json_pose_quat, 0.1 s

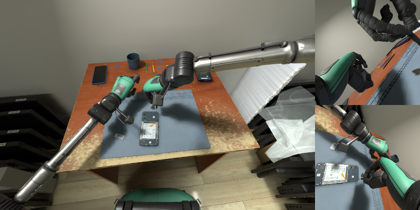R 468 9 849, 3 -11 -99, 53 84 -7, 0, tips 13 38 125, 21 48 122, 4 54 123, -9 33 67, -19 34 62. L 591 99 824, 73 -26 -63, -52 38 -76, 10, tips 17 -29 107, 18 -65 108, 6 -43 74, -10 -40 66, -21 -40 60. Base. Head 0 44. Camera 148 0 1258, 60 0 -80, 0 -100 0
{"right": {"position": [0.468, 0.009, 0.849], "rotation": [0.031, 0.274, 0.960, -0.047], "gripper": 0.000, "thumb": [0.013, 0.038, 0.125], "index": [0.021, 0.048, 0.122], "middle": [0.004, 0.054, 0.123], "ring": [-0.009, 0.033, 0.067], "little": [-0.019, 0.034, 0.062]}, "left": {"position": [0.591, 0.099, 0.824], "rotation": [0.279, -0.450, 0.783, -0.326], "gripper": 0.010, "thumb": [0.017, -0.029, 0.107], "index": [0.018, -0.065, 0.108], "middle": [0.006, -0.043, 0.074], "ring": [-0.010, -0.040, 0.066], "little": [-0.021, -0.040, 0.060]}, "base": [0.000, 0.000, 0.000], "head": [0.003, 0.766]}

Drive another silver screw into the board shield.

{"right": {"position": [0.468, 0.008, 0.850], "rotation": [0.035, 0.106, 0.993, -0.037], "thumb": [0.011, 0.046, 0.122], "index": [0.020, 0.047, 0.122], "middle": [0.005, 0.049, 0.120], "little": [-0.018, 0.034, 0.063]}, "left": {"position": [0.590, 0.099, 0.824], "thumb": [0.017, -0.028, 0.107], "ring": [-0.010, -0.040, 0.065]}, "head": [0.004, 0.766]}
